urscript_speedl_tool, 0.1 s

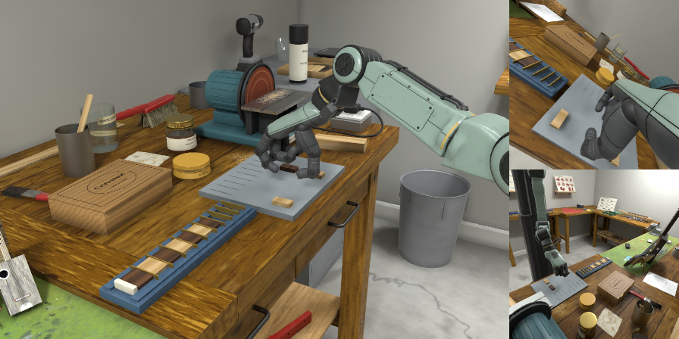R 60 419 898, -1 100 -1, -86 0 51, 24, tips 23 26 129, 23 86 130, 8 52 89, -13 48 80. Base. Camera 463, -1 41 91, 100 2 0

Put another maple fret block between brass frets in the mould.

speedl(in_tool([-0.205, -0.048, -0.001, 0.00, 0.00, 0.00]), a=5)
rq_move(200)
set_thumb([0.000, 0.000, 0.000])
set_index([0.000, 0.000, 0.000])
set_middle([0.000, 0.000, 0.000])
set_ring([0.000, 0.000, 0.000])
set_base([0.000, 0.000, 0.00])
